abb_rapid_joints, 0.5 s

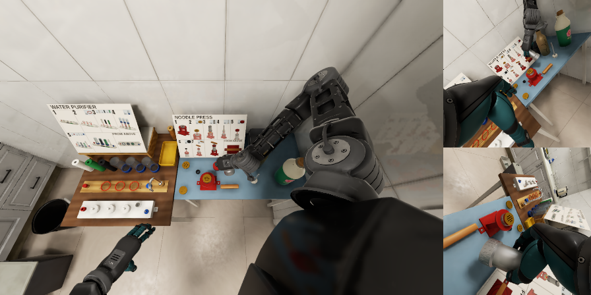R joints 39 79 -97 134 -4 -56 42, 310 -313 182, 15 -49 -86, 76 61 -21, 43, tips 15 13 125, 24 72 126, 6 71 125, -10 43 56. L joints 19 54 -35 126 72 -67 -28, 385 147 312, 0 0 -100, -24 97 0, 96, tips 15 12 123, 21 -106 124, 4 -106 125, -13 -107 122. Torso joints 614. Base. Head -60 63. Camera 191 -55 918, 23 -39 -89, -87 -50 0
T_ROB_R: MoveAbsJ [38.7,79.2,-96.5,134.2,-3.9,-56.3,42.3], vmax, fine, tool0;
T_ROB_R: g_MoveTo 43.1;
T_ROB_R: Set_thumb [14.6,13.2,124.5];
T_ROB_R: Set_index [23.8,71.8,125.6];
T_ROB_R: Set_middle [6.0,70.8,125.0];
T_ROB_R: Set_ring [-10.0,43.0,56.1];
T_ROB_L: MoveAbsJ [18.6,54.0,-35.2,126.1,72.1,-67.4,-28.4], vmax, fine, tool0;
T_ROB_L: g_MoveTo 96.0;
T_ROB_L: Set_thumb [15.0,12.0,123.1];
T_ROB_L: Set_index [21.1,-105.7,124.2];
T_ROB_L: Set_middle [4.0,-106.2,125.3];
T_ROB_L: Set_ring [-12.6,-106.9,121.5];
Set_torso [613.6];
Set_base [0.0,0.0,0.0];
Set_head [-60.0,63.1];

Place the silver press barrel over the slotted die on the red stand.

T_ROB_R: MoveAbsJ [34.8,56.6,-104.4,127.2,-44.7,-79.0,30.3], vmax, fine, tool0;
T_ROB_R: g_MoveTo 28.2;
T_ROB_R: Set_thumb [17.3,43.7,118.3];
T_ROB_R: Set_index [21.7,56.7,122.1];
T_ROB_R: Set_middle [5.4,56.3,120.0];
T_ROB_R: Set_ring [-10.0,42.6,56.3];
Set_base [-0.1,0.1,0.0];
Set_head [-59.9,63.1];
